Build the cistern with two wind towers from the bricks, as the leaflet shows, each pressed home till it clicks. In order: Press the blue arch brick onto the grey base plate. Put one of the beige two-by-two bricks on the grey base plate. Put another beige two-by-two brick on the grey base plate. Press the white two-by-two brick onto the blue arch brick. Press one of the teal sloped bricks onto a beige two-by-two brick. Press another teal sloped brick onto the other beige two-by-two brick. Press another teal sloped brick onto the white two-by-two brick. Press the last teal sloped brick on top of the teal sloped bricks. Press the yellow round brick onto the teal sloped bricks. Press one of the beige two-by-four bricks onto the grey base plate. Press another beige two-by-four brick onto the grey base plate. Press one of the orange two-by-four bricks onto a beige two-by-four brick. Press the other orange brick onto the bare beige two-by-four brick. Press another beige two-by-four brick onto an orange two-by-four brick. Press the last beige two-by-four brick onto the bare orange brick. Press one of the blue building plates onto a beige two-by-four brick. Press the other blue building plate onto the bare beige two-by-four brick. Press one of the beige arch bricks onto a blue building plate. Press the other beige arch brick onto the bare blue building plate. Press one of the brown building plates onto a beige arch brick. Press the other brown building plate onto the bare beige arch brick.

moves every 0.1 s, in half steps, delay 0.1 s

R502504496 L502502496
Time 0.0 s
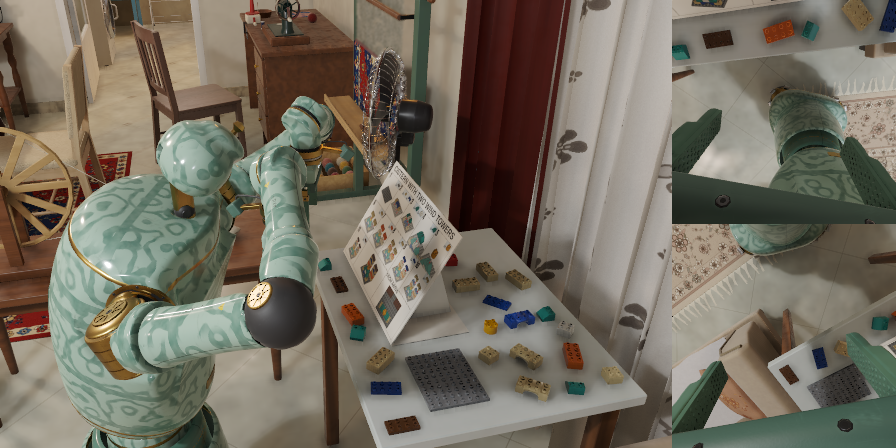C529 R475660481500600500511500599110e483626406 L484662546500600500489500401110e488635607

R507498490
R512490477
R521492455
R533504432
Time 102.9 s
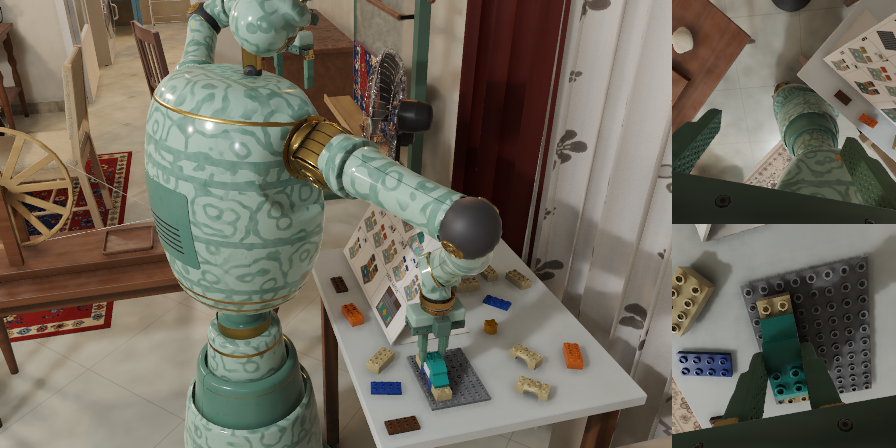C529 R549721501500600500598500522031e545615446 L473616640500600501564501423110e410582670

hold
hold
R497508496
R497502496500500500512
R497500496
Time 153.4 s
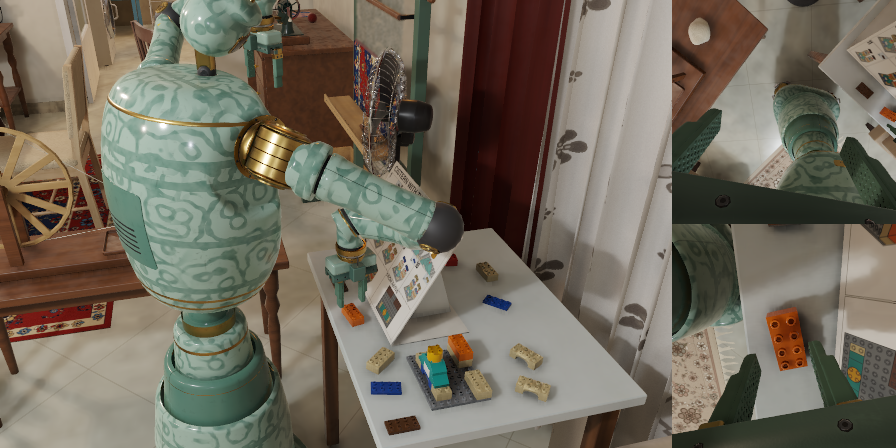C529 R508722551500600500591500541046e545641496 L453616645499600501565501424110e392582675

R504536499
R500534498
R498526498
R500514500
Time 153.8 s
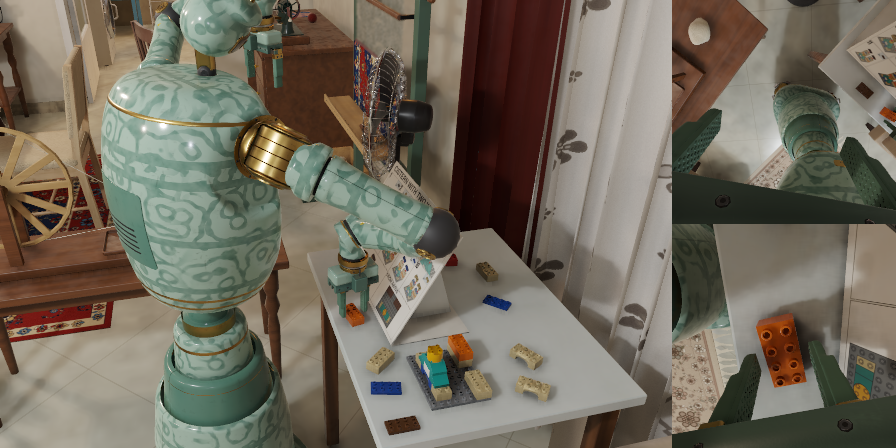C529 R509730552500600500592500540046e544644497 L453616645499600501565501424110e392582675

hold
hold
R500498498500500500460
R500498498500500500460
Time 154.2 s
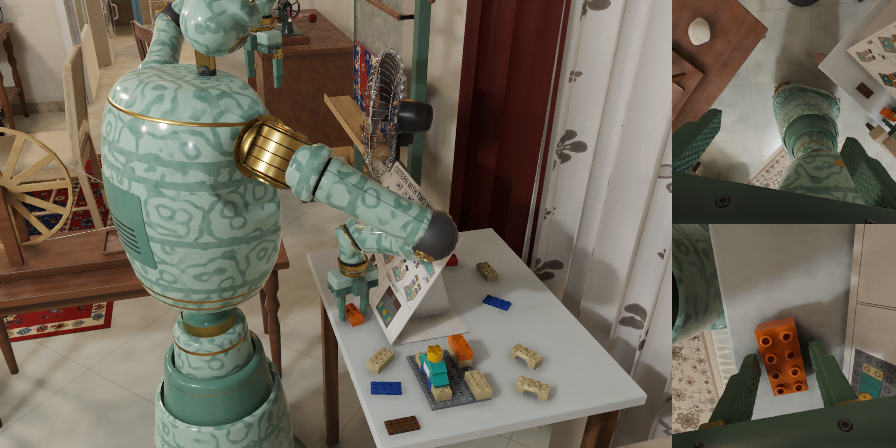C529 R509732552500600500592500540046e543645497 L453616645499600501565501424110e392582675

R498500500500500500470
R498500500
R500496500
R502482498
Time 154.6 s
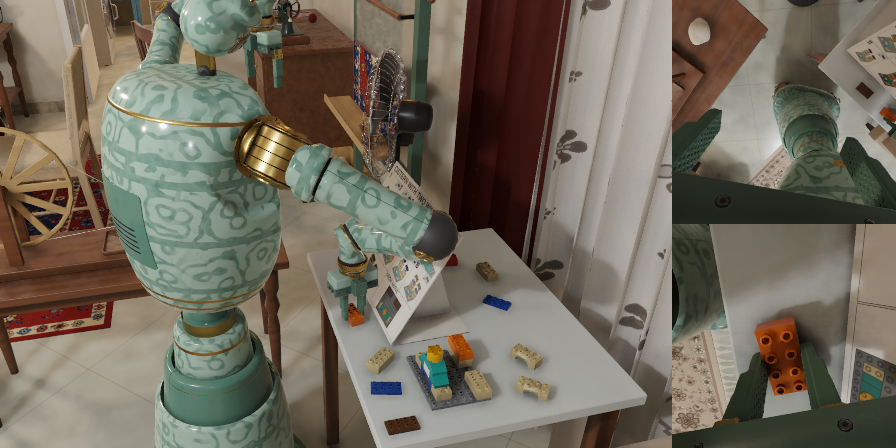C529 R509732552500600500592500540031e543645497 L453616645499600501565501424110e392582675

R505466493
R519452477500502500500
R534446455500504500500
R545450437500506500500
